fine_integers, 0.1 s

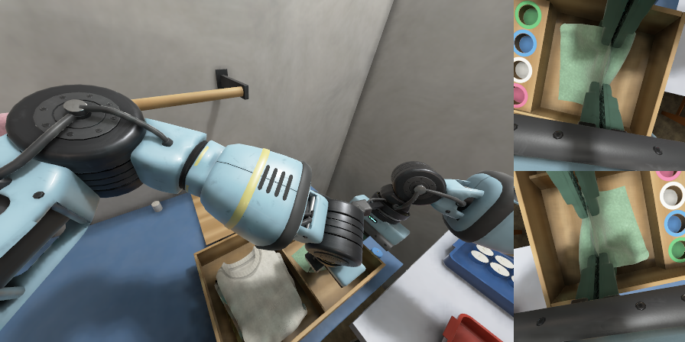R 438 -224 73, -9 36 -93, 87 49 10, 2. L 403 -161 74, 25 -26 -93, -86 -50 -10, 3. Base. Head 0 38. Camera 214 0 482, 79 0 -61, 0 -100 0
43801,-22399,7311,-14170,-24704,-3924,241,40331,-16092,7405,25838,-15233,5393,305,0,0,0,10,6613

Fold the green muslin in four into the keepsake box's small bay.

44954,-21781,9481,-14168,-24766,-4123,0,41453,-15397,9435,25914,-15302,5551,545,3,3,2,8,6628
